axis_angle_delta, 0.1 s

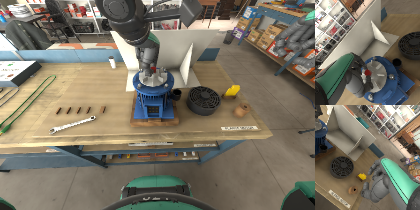R 381 -330 276, 1 0 -100, 99 17 1, 12, tips 17 28 106, 17 66 108, 6 43 74, -10 40 66, -21 39 60. L 446 5 207, -1 0 -100, -97 26 1, 5, tips 17 -33 106, 18 -60 108, 6 -45 65, -10 -42 58, -21 -41 52. Base. Head -2 43. Camera 145 -3 410, 62 -2 -78, -3 -100 0

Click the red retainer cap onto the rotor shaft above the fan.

right position: 0.0 0.0 0.0; gripper: 1.2; thumb: 0.0 0.0 0.0; index: 0.0 0.0 0.0; middle: 0.0 0.0 0.0; ring: 0.0 0.0 0.0; little: 0.0 0.0 0.0
left position: 0.0 0.0 -0.3; gripper: 0.0; thumb: 0.0 -0.2 -0.1; index: 0.1 0.4 -0.2; middle: 0.0 0.0 0.0; ring: 0.0 0.0 0.0; little: 0.0 0.0 0.0
base: 0.0 0.0 0.0
